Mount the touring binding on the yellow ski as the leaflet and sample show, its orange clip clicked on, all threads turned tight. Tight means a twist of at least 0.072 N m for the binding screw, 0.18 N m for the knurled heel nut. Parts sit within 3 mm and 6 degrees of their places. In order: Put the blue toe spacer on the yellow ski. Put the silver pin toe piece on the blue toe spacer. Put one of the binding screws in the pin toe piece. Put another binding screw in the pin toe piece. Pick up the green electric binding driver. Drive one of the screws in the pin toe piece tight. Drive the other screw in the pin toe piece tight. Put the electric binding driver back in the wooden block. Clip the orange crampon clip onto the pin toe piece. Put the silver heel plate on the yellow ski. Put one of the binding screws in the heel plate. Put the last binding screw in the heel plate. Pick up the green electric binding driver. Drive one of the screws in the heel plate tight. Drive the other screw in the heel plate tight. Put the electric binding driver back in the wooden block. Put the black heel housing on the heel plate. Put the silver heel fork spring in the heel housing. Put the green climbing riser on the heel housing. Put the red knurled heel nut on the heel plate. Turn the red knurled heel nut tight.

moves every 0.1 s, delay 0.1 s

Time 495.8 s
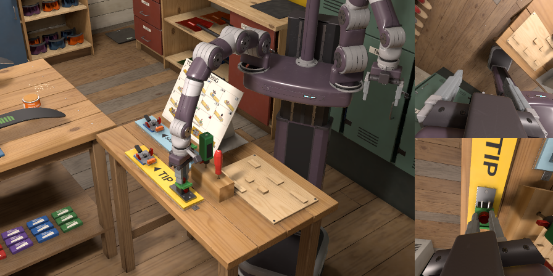C532 R475814668500600500558500581024e499699699 L646726667500600500408500539094e633633724

R500499501500512500500
R500499501499516500500
R500499500499511501500
R500499500500505501500
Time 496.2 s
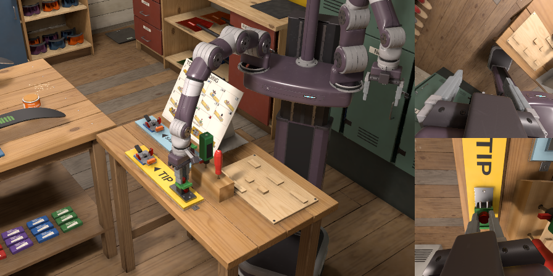C532 R475814668500600500570500571024e499699700 L646726666500600500408500539094e633633724

hold
hold
R500499500500500500511
hold
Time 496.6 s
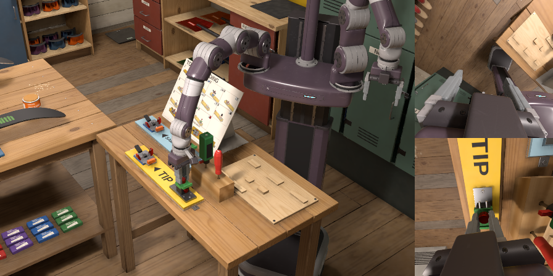C532 R475814668500600500573500568024e499699699 L646726667500600500408500539094e633633724

hold
hold
hold
hold
R501499501500500500466
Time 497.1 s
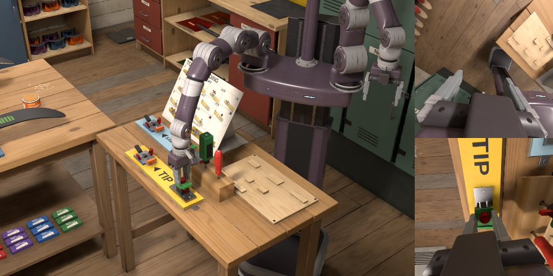C532 R474814668500600500573500568035e499699699 L646726666500600500408500539094e633633724

hold
hold
hold
R500499500499502500500
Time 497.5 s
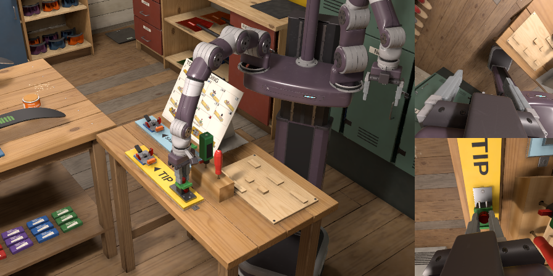C532 R475814668500600500573500568023e499699699 L646726667500600500408500539094e633633724

R500499501499506500500
R500499501500509500500
R500499501500500500500
hold
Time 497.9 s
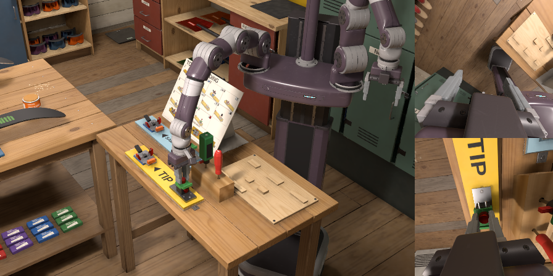C532 R475814668500600500577500564024e499699700 L646726666500600500408500539094e633633724

hold
hold
hold
R501499500500499500513
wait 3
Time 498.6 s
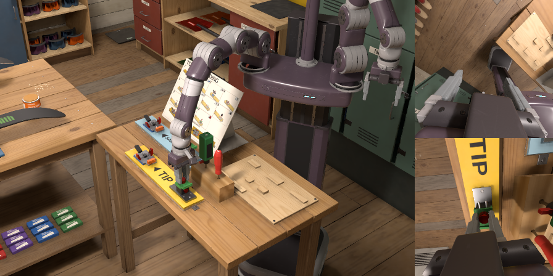C532 R475814668500600500575500566024e499699700 L646726667500600500408500539094e633633724

hold
hold
hold
R500499502
hold
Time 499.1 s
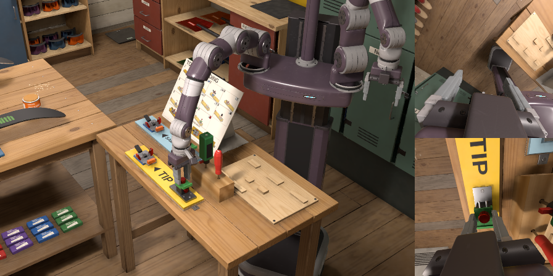C532 R475814668500600500575500566037e499699699 L646726666500600500408500539094e633633724

hold
hold
R501483501
R501467502
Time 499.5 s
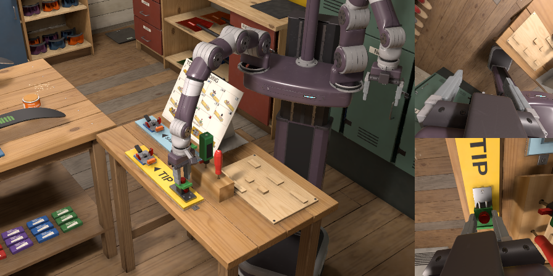C532 R475814668500600500575500567037e499699700 L646726666500600500408500539094e633633724

R500462507
R500466514500500500524
R501466524
R502463533
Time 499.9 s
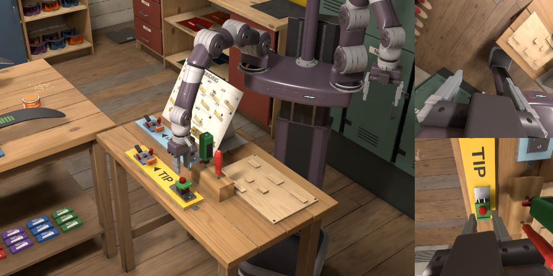C532 R475800670500600500575500567045e500686703 L647726666500600500408500539094e633633724

R503460536
R504460534
R504465525
R503474514
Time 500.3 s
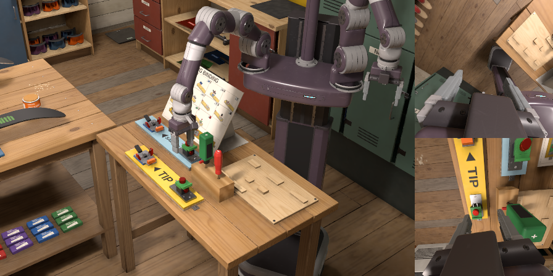C532 R475784684500600499575501567061e502669713 L646726667500600500408500539094e633633724

R501485506
hold
hold
hold
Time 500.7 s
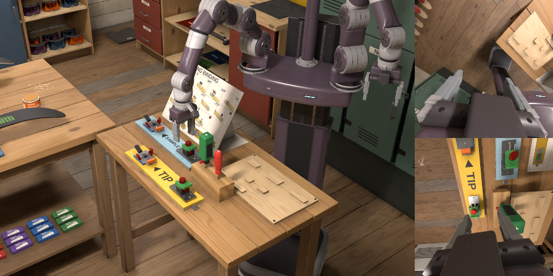C532 R476777687500600500575500567061e504663717 L647726667500600500408500539094e633633724

R497490504
R494480508
R492473510
R491471512
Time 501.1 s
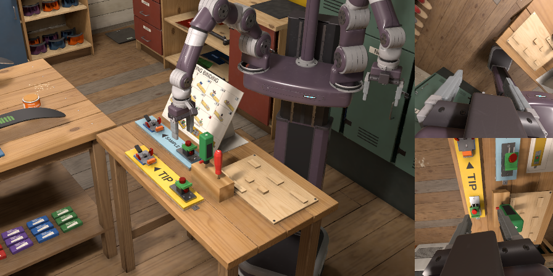C532 R475774689500600500575500567061e505661719 L646726666500600500408500539094e633633724

R491474510
R493480508
R497489504
hold
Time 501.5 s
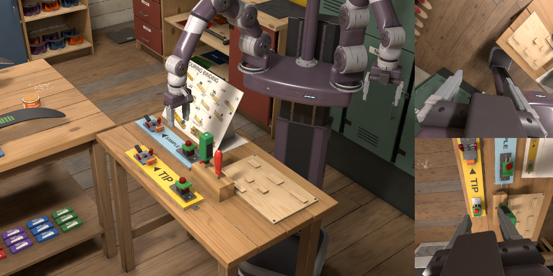C532 R471763693500600500575500567061e506655725 L646726667500600500408500539094e633633724

hold
hold
hold
hold
